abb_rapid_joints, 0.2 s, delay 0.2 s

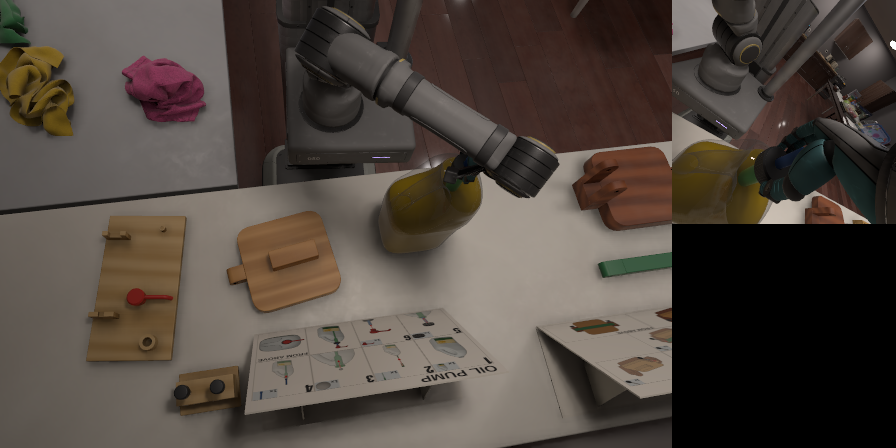R joints 21 35 74 81 -1 105 -114, 321 214 326, 0 0 -100, -98 17 0, 40, tips 12 9 105, 18 62 106, 4 61 105. Torso joints 507. Base. Camera 685 -77 1020, -35 8 -93, 6 100 6
MoveAbsJ [20.7,35.4,74.5,81.4,-0.8,105.2,-114.1], vmax, fine, tool0;
g_MoveTo 39.8;
Set_thumb [12.1,9.4,104.5];
Set_index [18.2,62.5,105.7];
Set_middle [3.9,61.1,105.3];
Set_torso [506.6];
Set_base [0.0,0.0,0.0];

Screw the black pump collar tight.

MoveAbsJ [56.3,14.3,87.5,100.6,22.8,80.2,-94.7], vmax, fine, tool0;
g_MoveTo 21.7;
Set_thumb [15.4,39.6,97.5];
Set_index [17.0,44.2,100.4];
Set_middle [3.9,52.0,102.4];
Set_torso [507.5];
Set_base [0.1,0.0,0.0];
